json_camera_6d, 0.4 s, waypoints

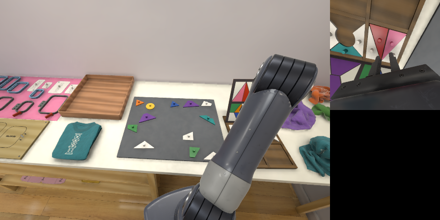R 410 80 790, 1 69 72, -86 37 -34, 25. Base. Camera 690, 0 -69 -73
{"arm": {"position": [0.410, 0.080, 0.790], "rotation": [0.503, 0.624, -0.598, -0.864, 0.369, -0.343], "gripper": 0.025}, "base": [0.000, 0.000, 0.000]}

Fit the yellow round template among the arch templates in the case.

{"arm": {"position": [0.262, 0.057, 0.815], "rotation": [0.372, 0.676, -0.636, -0.928, 0.271, -0.255], "gripper": 0.025}, "base": [0.000, 0.000, 0.000]}
